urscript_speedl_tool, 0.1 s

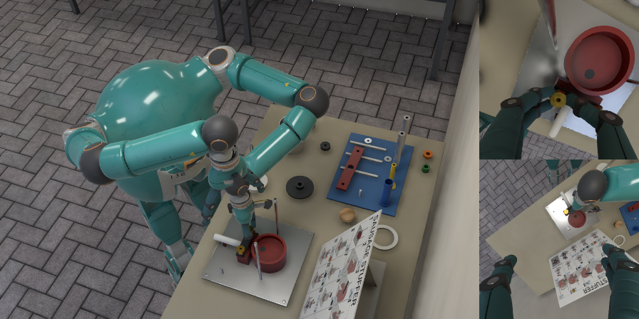R -114 1012 712, 0 100 0, 79 0 61, 126, tips 0 -75 146, 12 74 147, -12 74 147. L -104 1380 868, 7 100 0, -1 1 -100, 16, tips 0 18 145, 12 -15 146, -12 -16 146. Base. Camera 1463, -7 77 63, 100 10 0

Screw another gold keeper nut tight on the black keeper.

speedl(in_tool([0.000, 0.000, 0.000, 0.00, 0.00, 0.00]), a=5) # right
rq_move(0) # right
set_thumb([0.000, 0.000, 0.000]) # right
set_index([0.000, 0.000, 0.000]) # right
set_middle([0.000, 0.000, 0.000]) # right
speedl(in_tool([0.000, 0.000, 0.000, 0.02, -0.03, 2.21]), a=5) # left
rq_move(252) # left
set_thumb([0.000, 0.000, 0.000]) # left
set_index([0.000, 0.000, 0.000]) # left
set_middle([0.000, 0.000, 0.000]) # left
set_base([0.000, 0.000, 0.00])
